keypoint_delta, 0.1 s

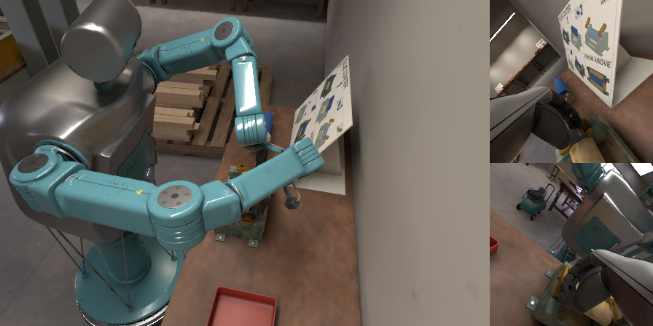R 27 651 524, 0 100 0, -95 0 32, 20, tips 15 30 124, 23 64 124, 6 65 125. L 58 651 698, -1 100 0, -20 0 -98, 20, tips 16 -30 124, 24 -66 126, 6 -63 124. Base. Camera 767, 1 68 73, 100 -2 0

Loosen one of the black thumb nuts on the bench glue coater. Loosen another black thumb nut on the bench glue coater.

R499499501487500504515500495t499517495i499494498m500491497 L501500499503500512497500484t504482495i497513496m500508497 B500500500
